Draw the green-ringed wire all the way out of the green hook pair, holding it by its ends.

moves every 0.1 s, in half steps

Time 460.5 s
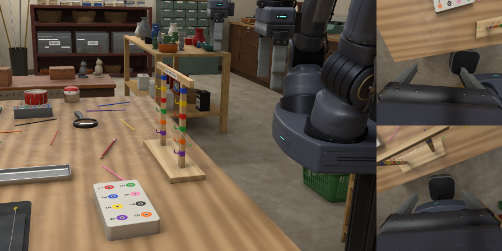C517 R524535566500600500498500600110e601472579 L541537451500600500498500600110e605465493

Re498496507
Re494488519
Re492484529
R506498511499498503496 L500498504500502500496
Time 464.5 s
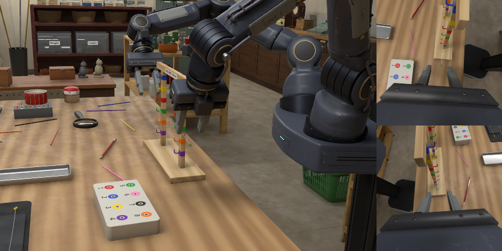C517 R477572579520577439405500469040e532509654 L506572489485587548595500530040e578477478

hold
R503498501
R503496501 L503498503
R503496503
hold
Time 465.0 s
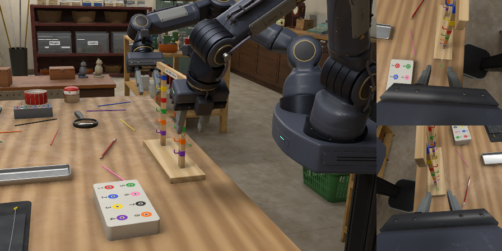C517 R477571579520577439405500469040e532509654 L506572489485587548595500530040e578477478

R503498501
hold
R502498499500500500497 L503498501500500500497
R507508495 L506508504
R513518489 L507520508
R515528482500500500497 L507532512
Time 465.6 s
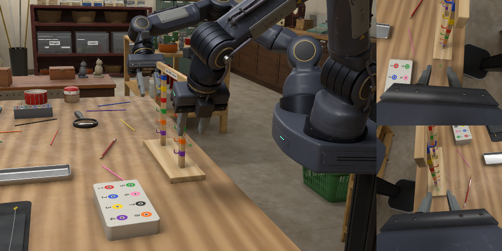C517 R478573578520577439405500469037e532509654 L507574490485587548595500530037e577477478

R515532477e491518499 L504536518500500500497
R513530478498500501497 L500532517
R510524481 L500526517500500500497
R506516487501500502497 L499520513
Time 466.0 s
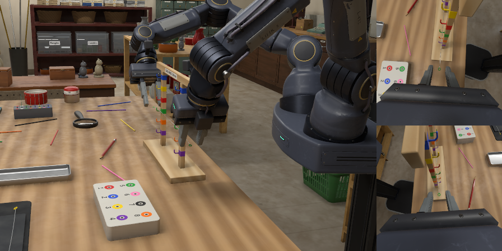C517 R480580573520576438405500469032e530512654 L507581493485586548595500530031e574480477

R505510492 L499512509498500501497
R505504496500500500497 L501506504
R504502499
hold
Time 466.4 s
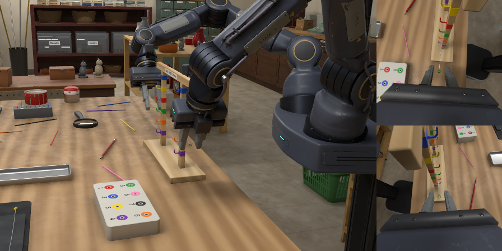C517 R481581572520577439405500469026e529513653 L506583494485587547595500530028e573480477

R503498501500500500497 L501498502500500500497
hold
R503498501500500500497 L503498501500500500497
hold
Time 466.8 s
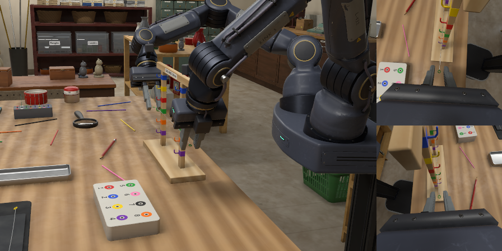C517 R481581572520577439405500469020e529513653 L506583494485587547595500530022e573480477

R501498502500500500497 L502498499501500502497
hold
R503498501500500500497 L501498502500500500497
hold
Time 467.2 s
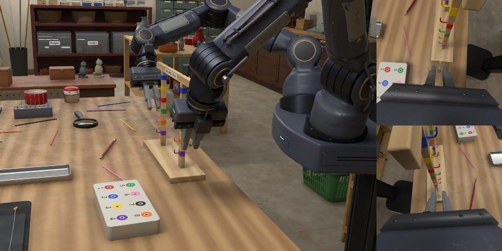C517 R481581572520577439405500469014e529513653 L506583494485587548595500530016e573480476

R503498501501500502497 L503498501500500500497
hold
R502498499500500500497 L503498501500500500497
hold
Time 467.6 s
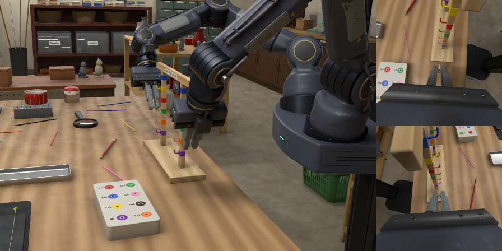C517 R481581572520577439405500469007e530512653 L506583494485587548595500530010e574480476

L501500502500500500497
hold
hold
hold
R503494501 L503488501
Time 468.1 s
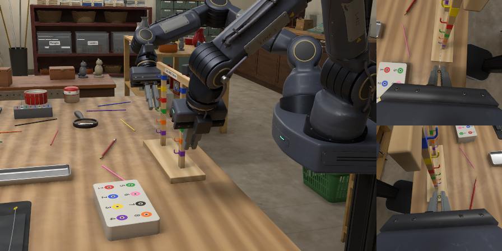C517 R481581572520577439405500469007e529513653 L506583494485587548595500530007e573480476

R503488501 L503480501500498500500
R503484501498500501500 L503472501
R503482501 L503468501
R498478501 L498466501
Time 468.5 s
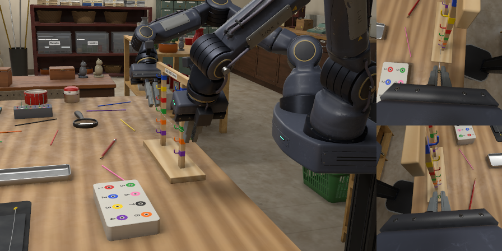C517 R481578572520576438405500469007e530511653 L506578494484587548595500531007e576478478

R495474498 L496470500
R486478497 L485478495
R479486495 L478486493
R474494493 L473494491
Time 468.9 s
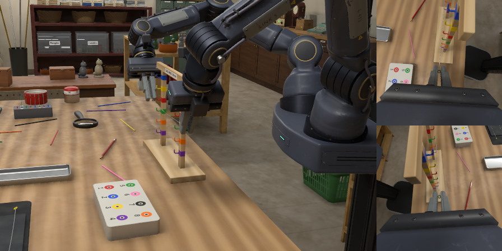C517 R478574571519576438405500469007e529511651 L503573493484587548595500531007e576478479

R473498491 L473498491
R473498491 L473498491
R473498491 L473498491
R478498491 L476498494
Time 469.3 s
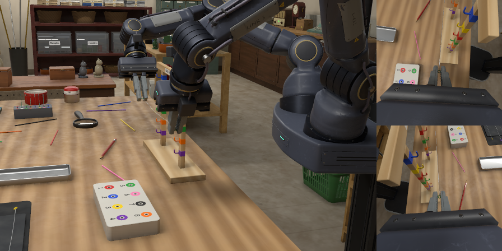C517 R472574569520576439405500469007e526514646 L497573491485587548595500531007e571481477

R483500494 L483498496
L491498499
R498498501
hold
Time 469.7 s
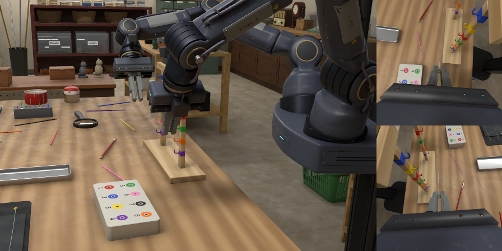C517 R469574568520576439405500469007e525516643 L494573490485587548595500531007e569482477

hold
R495512504 L493510505
R486526507 L486526507
R480544510502500499500 L480546510
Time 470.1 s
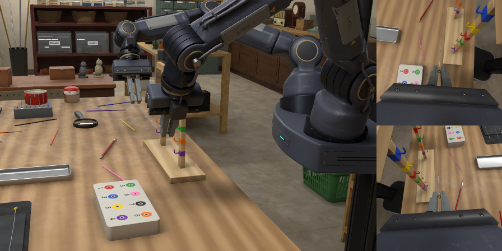C517 R468577569520576438405500469007e524518642 L493576491485587548595500531007e567484477

R480556510 L480558510
R486566507 L484568508
R489568506 L489570506
R494568507 L493570505499500503500
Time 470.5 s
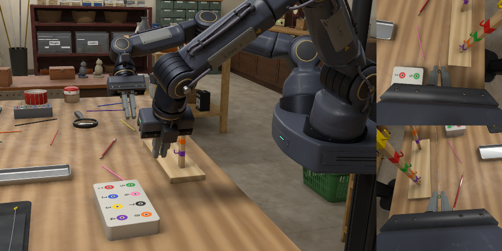C517 R464590570520577439405500469007e521527640 L489590492485587548595500531007e560491474

R496566506 L497568503
R497558503 L499558503
R500546500 L501548502
R503534501 L501536502
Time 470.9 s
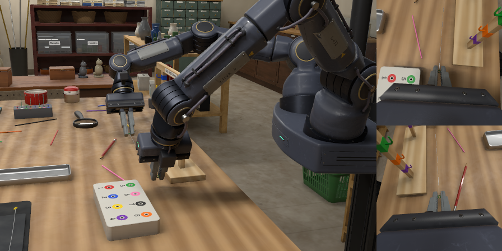C517 R463603570520577439405500469007e519535638 L488603493484587548595501531007e555498471

R501524502 L500526500
R501516502 L500516500
R503510501 L503510501
R503504501 L503504501
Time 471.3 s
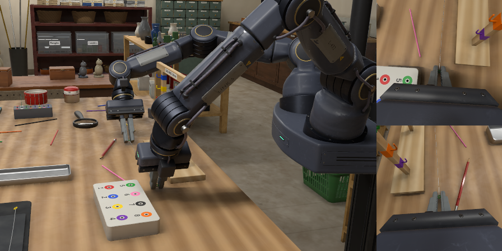C517 R463607570520577439405500469007e519537638 L488607492484587547595501531007e553501470

hold
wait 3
R503498501500500500515 L503498501500500500515
hold
hold
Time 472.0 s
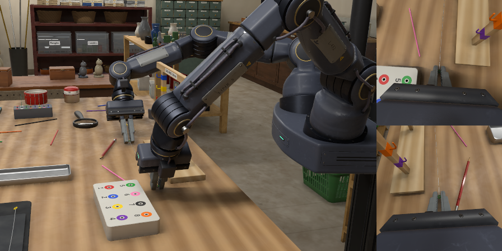C517 R463608570520577439405500469007e519537638 L488608492484587548595501531009e553501470

hold
hold
hold
R501490504 L502490499
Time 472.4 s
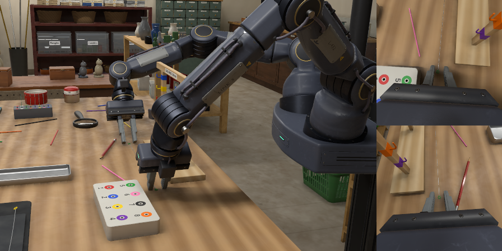C517 R463607570520577439405500469022e519537638 L488608492484587548595501531022e553501470

R501478508 L503478497
R497458516 L505456492
R496438523 L508436486
R495424526 L508422482
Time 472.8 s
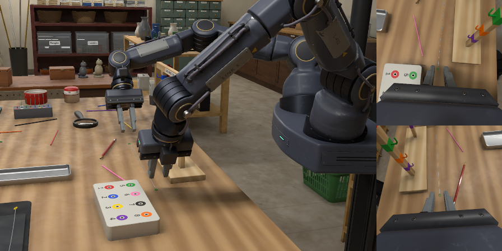C517 R462598574520577439405500469022e520533640 L489597490484587547595501531022e557496471

R493420528 L508420482
R495428526 L506428483
R498450518 L505448490
R500470511 L504468494
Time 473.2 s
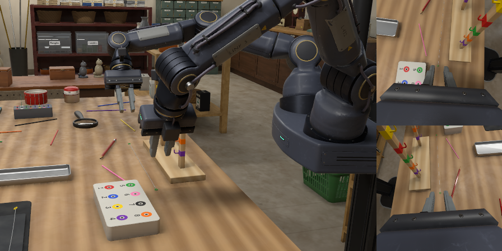C517 R460585578520577439405500469022e521526641 L490584487484587547595501531022e563490473

R500486504 L503486497
L502496499
hold
hold
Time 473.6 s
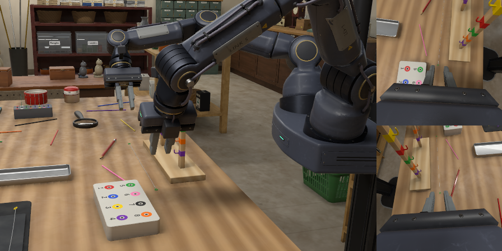C517 R460584578520577439405500469022e521525641 L490584486484587547595501531022e563489473

hold
hold
hold
hold
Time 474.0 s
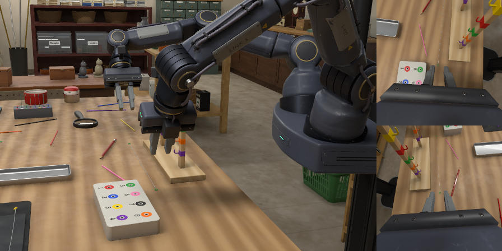C517 R460584579520577439405500469022e521525641 L490584486484587548595501531022e563489473

hold
hold
hold
hold
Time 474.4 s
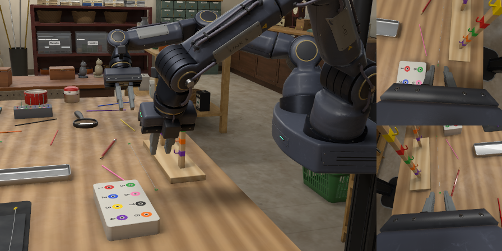C517 R460584579520577439405500469022e521525641 L490584486484587548595501531022e563489473

done
